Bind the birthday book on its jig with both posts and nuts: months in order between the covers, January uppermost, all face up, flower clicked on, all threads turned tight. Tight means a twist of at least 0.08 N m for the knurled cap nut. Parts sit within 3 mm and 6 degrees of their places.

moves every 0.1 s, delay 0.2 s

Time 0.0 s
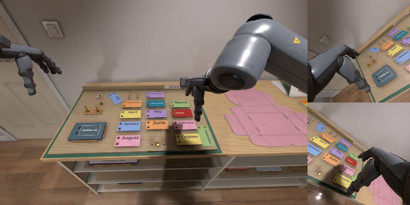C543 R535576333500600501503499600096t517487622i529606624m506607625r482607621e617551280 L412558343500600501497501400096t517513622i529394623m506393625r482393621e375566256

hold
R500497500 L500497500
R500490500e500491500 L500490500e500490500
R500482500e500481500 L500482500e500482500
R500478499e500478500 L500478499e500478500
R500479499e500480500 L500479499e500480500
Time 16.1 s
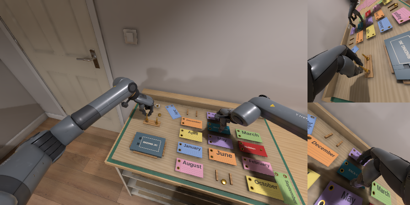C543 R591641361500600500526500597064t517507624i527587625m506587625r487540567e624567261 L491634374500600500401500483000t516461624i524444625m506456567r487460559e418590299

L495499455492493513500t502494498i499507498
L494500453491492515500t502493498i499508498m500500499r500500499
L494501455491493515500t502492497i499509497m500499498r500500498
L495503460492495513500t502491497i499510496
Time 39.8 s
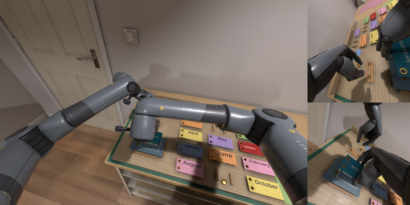C543 R494630338500600500526500596053t517512623i527582625m506582624r487542557e578573306 L494624371500600500403500474007t517471623i525437625m506456575r487460567e413584299

hold
hold
R502504499500499500500
R503508498
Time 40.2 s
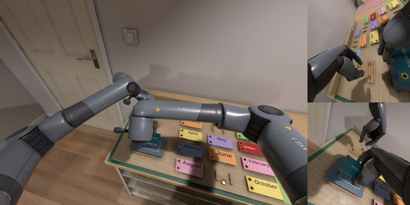C543 R493632338500600500526500597053t517512623i527582625m506582624r487542557e576571307 L494625371500600500403500474007t517471623i525437625m506456575r487460567e413584299

R502506499500499500500
hold
hold
hold
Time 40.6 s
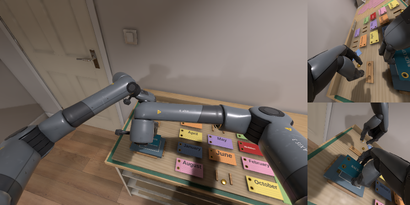C543 R494634337500600500525500597053t517512623i527582625m506582624r487542557e577572306 L494625371500600500403500474007t517471623i525437625m506456575r487460567e413584299

R500501499
R500503499
R500506500
R500507500
R500508500
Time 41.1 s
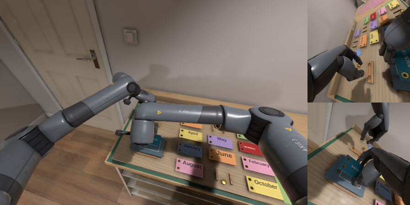C543 R494635337500600500525500597053t517512623i527582625m506582624r487542557e577572306 L494625371500600500403500474007t517471623i525437625m506456575r487460567e413584299

R500507500
R500505499
hold
hold
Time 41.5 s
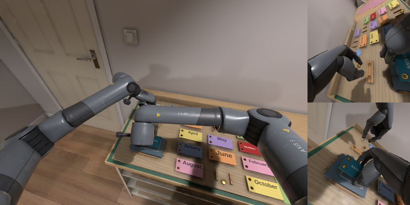C543 R494638338500600500525500597053t517512623i527582625m506582624r487542557e576574306 L494625371500600500403500474007t517471623i525437625m506456575r487460567e413584299

hold
R500505500
R500512500
R500515500
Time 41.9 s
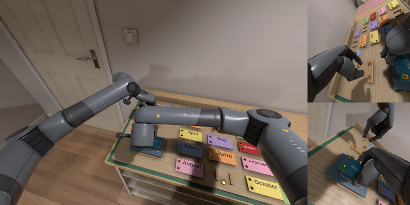C543 R494639337500600500525500597053t517512623i527582625m506582624r487542557e576574306 L494625371500600500403500474007t517471623i525437625m506456575r487460567e413584299

R500513500t501508500i500496500m500495500r500501500
R500508500t500503500i500498500m500498500
Rt500499500i500501500m500501500r500499500
Rt500499500i500502500m500502500r500499500
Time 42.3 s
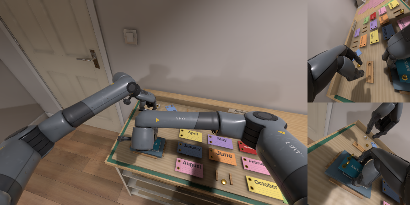C543 R494645338500600500525500597054t517511623i527582625m506581624r486542556e576576305 L494625371500600500403500474007t517471623i525437625m506456575r487460567e413584299

Rt500499500i500503500m500503500
Rt500498500i500503500m500503500
Rt500497500i500505500m500505500
Rt500497500i500505500m500505500
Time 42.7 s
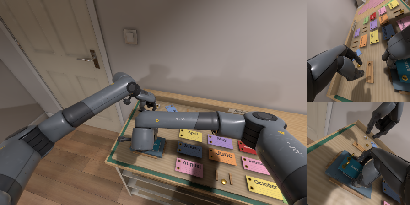C543 R494645338500600501525499597057t517509623i527583625m506583624r487542557e575576305 L494625371500600500403500474007t517471623i525437625m506456575r487460567e413584299

Ri500505500m500505500
Rm500504501
R501500500
R504496499
R508491499i500499500
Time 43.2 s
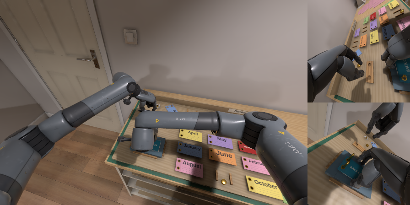C543 R494645338500600501525499597065t517506623i527588625m506587624r487542557e575576305 L494625371500600500403500474007t517471623i525437625m506456575r487460567e413584299

R516487503i500498500m500499500r500499503
R524486508m500498500r500499505
R533491515r500498506e530490491
R540496521r500499506e533491487
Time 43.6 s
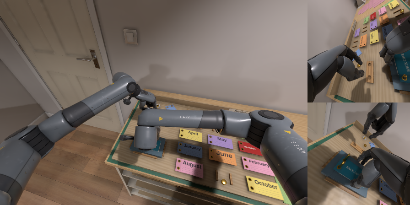C543 R498641338500600500525500597066t517506623i527588625m506589625r487541557e579574305 L494625371500600500403500474007t517471623i525437625m506456575r487460567e413584299

R543498525r500500505
R544498526
R544498525500501500500
R544498525r500500501
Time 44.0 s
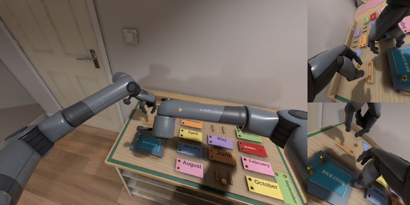C543 R511639345500600500525500597065t517506623i527587625m506588625r487540564e593569300 L494624371500600500403500474007t517471623i525437625m506456575r487460567e413584299

R543498525
R544498526
R544499526
R543500525
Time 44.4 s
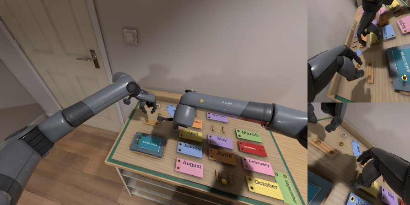C543 R533638357500600500526500597065t517506623i527587625m506588625r487540566e604563293 L494624371500600500403500474007t517471623i525437625m506456575r487460567e413584299

R538502522
R531506518
R518510511
R508512504
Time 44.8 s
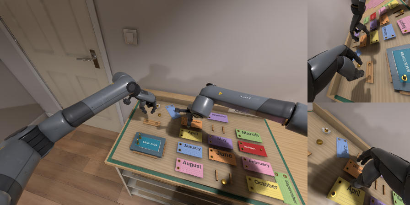C543 R552638368500600500526500597065t517506623i527587625m506588625r487540566e610560288 L494624371500600500403500474007t517471623i525437625m506456575r487460567e413584299

R502508500
hold
hold
hold
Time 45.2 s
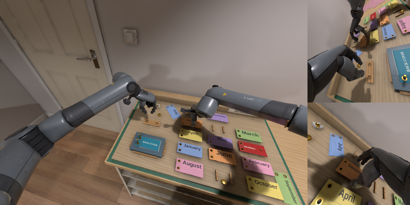C543 R557642371500600500526500597065t517506623i527587625m506588625r487540566e610562287 L494624371500600500403500474007t517471623i525437625m506456575r487460567e413584299

hold
R500507501
R500514502
R500517501
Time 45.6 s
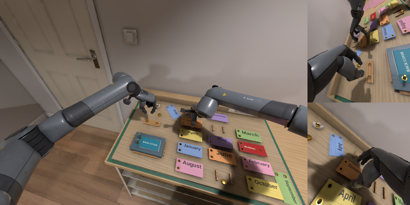C543 R557642371500600500526500597065t517506623i527587625m506588625r487540566e610562287 L494624371500600500403500474007t517471623i525437625m506456575r487460567e413584299

R500515501
R500509500
hold
hold
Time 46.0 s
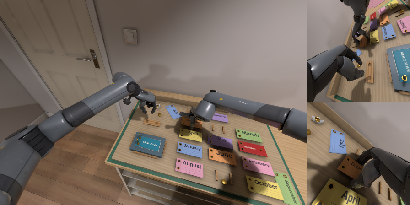C543 R557648371500600500526500597065t517506623i527587625m506588625r487540566e609565288 L494624371500600500403500474007t517471623i525437625m506456575r487460567e413584299

Rt500503500i500497500m500497500
Rt500509500i499492500m500491500
Rt500512500i499488500m500488500
Rt500505500i500495500m500488500
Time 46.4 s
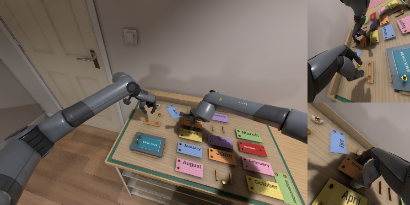C543 R557648371500600500526500597065t517506623i527587625m506588625r487540566e609565288 L494624371500600500403500474007t517471623i525437625m506456575r487460567e413584299

Rt501501500i500499500m500501500
Rt501506500i500498500m500501499r500500499
Rt501512500i500496500m500500499r500500497
Rt501512499m500498499
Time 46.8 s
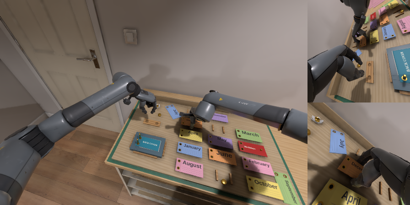C543 R557648371500600500526500597056t517510624i527582625m506582625r487540566e609565288 L494624371500600500403500474007t517471623i525437625m506456575r487460567e413584299

Rt501511499i500493499m500496499r500500497
Rr500500497
R500500500m500495500
R500494500r500500497
R499487500
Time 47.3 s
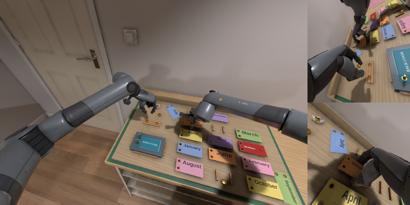C543 R557649371500600500526500597054t517513624i527582625m506583624r487540563e609565288 L494624371500600500403500474007t517471623i525437625m506456575r487460567e413584299

R495478497r500500497
R488474491
R476479483
R465487475r500501499
